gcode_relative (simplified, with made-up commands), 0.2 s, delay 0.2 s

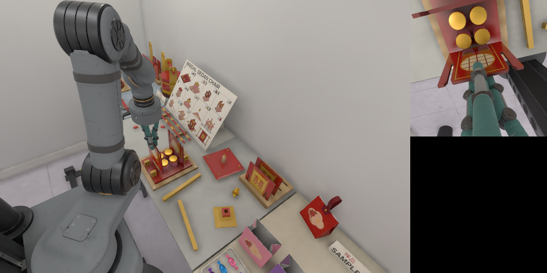R 353 297 915, 0 0 -100, 47 -88 0, 10. Base. Camera 165 -252 1505, 45 56 -70, 80 -59 5

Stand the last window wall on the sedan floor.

G91 G1 X-1.8 Y-0.1 Z-2.3 A0.0 B0.0 C0.0 S7.2
